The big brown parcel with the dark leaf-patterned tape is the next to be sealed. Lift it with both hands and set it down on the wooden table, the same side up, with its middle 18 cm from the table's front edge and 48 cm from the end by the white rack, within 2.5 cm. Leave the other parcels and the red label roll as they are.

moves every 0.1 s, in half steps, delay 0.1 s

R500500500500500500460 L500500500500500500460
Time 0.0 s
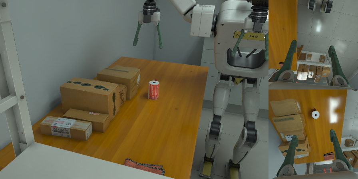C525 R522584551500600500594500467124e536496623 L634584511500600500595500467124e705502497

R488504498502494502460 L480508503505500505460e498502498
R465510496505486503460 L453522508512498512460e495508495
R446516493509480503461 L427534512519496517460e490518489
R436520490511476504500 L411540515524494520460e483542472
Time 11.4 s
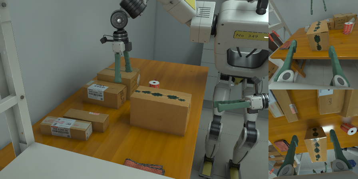C525 R492609510508600497533500594124e528513575 L590626474403521513521537591124e741609476

hold
hold
hold
hold
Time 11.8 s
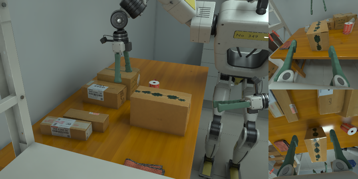C525 R492609510508600497533500594124e528513575 L591626474403521513521537591124e741609476

done
